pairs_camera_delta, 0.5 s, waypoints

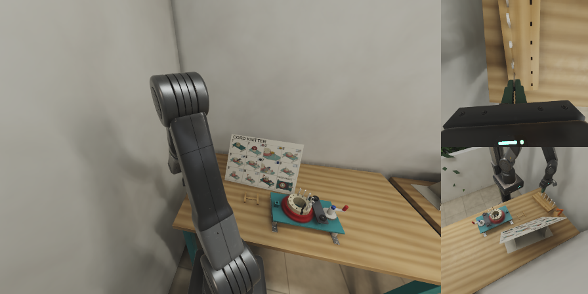R -122 237 781, 0 82 58, 100 3 -4, 4. Base. Camera 1562, 0 -82 -57

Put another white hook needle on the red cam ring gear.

position x=+55 y=-65 z=-49 rotation rx=+0.0 ry=+12.2 rz=+8.5 grip=-3 | base forward=+0 left=+0 turn_left=+0.0
